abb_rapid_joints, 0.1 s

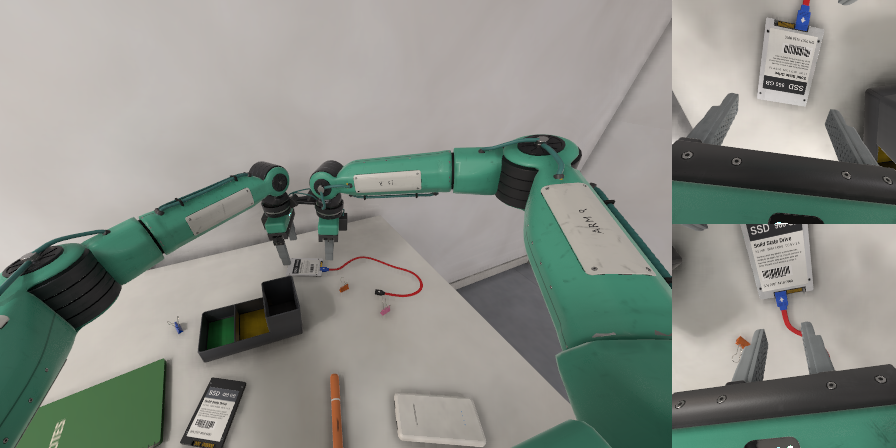R joints 105 32 -111 90 -78 77 163, 640 -163 78, 0 0 -100, 95 -32 0, 36. L joints 86 5 -83 63 89 -90 -51, 682 -61 77, -3 -12 -99, -95 32 -1, 92. Torso joints 453. Base. Head -17 35. Camera 140 -27 531, 78 -24 -58, -29 -96 0
T_ROB_R: MoveAbsJ [104.7,32.2,-110.5,90.5,-77.7,77.2,163.4], vmax, fine, tool0;
T_ROB_R: g_MoveTo 35.9;
T_ROB_L: MoveAbsJ [86.4,5.1,-82.8,63.1,88.6,-89.7,-50.8], vmax, fine, tool0;
T_ROB_L: g_MoveTo 91.8;
Set_torso [453.5];
Set_base [0.0,0.0,0.0];
Set_head [-17.1,35.0];

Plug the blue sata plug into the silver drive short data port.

T_ROB_R: MoveAbsJ [107.4,33.8,-109.8,91.2,-75.7,79.9,162.4], vmax, fine, tool0;
T_ROB_L: MoveAbsJ [89.7,5.3,-83.2,62.8,91.7,-91.1,-51.0], vmax, fine, tool0;
Set_torso [450.3];
Set_base [0.2,0.1,0.0];
